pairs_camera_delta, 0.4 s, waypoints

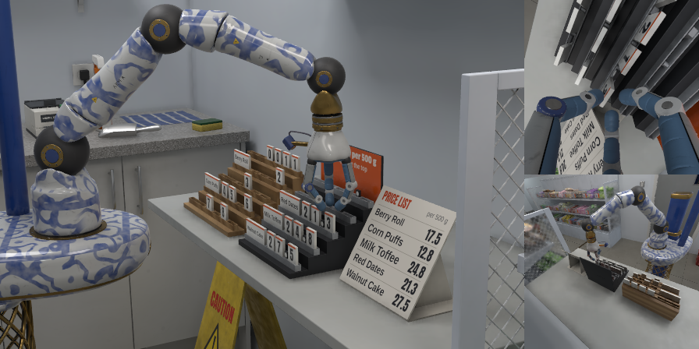R 136 55 1592, 5 97 25, 89 -16 42, 21, tips 0 -19 147, 16 9 146, -16 9 147. Base. Camera 571, -2 -97 -24

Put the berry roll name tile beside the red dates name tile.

position x=-54 y=-62 z=+127 rotation rx=+0.0 ry=-0.1 rz=+0.0 grip=-1 thumb thumb_x=+0 thumb_y=+0 thumb_z=+0 index index_x=+0 index_y=+0 index_z=+0 middle middle_x=+0 middle_y=+0 middle_z=+0 | base forward=+0 left=+0 turn_left=+0.0
